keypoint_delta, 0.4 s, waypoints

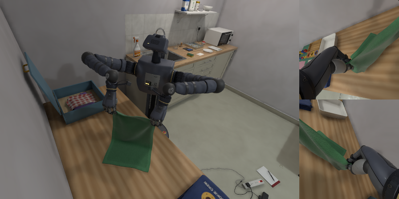R -166 629 648, 7 99 11, -10 12 -99, 0, tips 14 44 124, 22 53 126, 2 50 125, -13 47 121, -27 49 110. L 80 629 577, 0 99 12, 47 -11 88, 0, tips 15 -42 126, 22 -55 127, 4 -48 126, -13 -47 122, -28 -49 110. Base. Camera 1690, 5 62 78, 100 -9 0

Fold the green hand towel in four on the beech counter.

R505530524500499506500501498t507541474i496473486m502489493r500501500l500501500 L504525524502500502502500502t506452471i496531485m501512493r500500500l500500500 B500500500
